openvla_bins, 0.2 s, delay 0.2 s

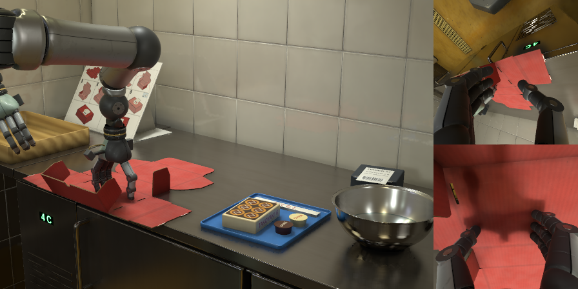R -272 122 1780, -1 96 29, -76 -19 62, 90, tips 0 -55 144, 23 52 146, 0 53 146, -23 53 146. L -537 -1 1828, 46 88 10, -19 -1 98, 44, tips 0 31 145, 23 -31 146, 0 -30 147, -23 -30 147. Base. Camera 632, 0 -96 -28

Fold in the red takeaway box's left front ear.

128 128 128 128 128 128 178 128 128 128 128 128 128 128 128 128 128 128 128 121 137 139 109 108 118 107 128 129 128 128 126 128 128 127 128 128 127 128 128 128 128
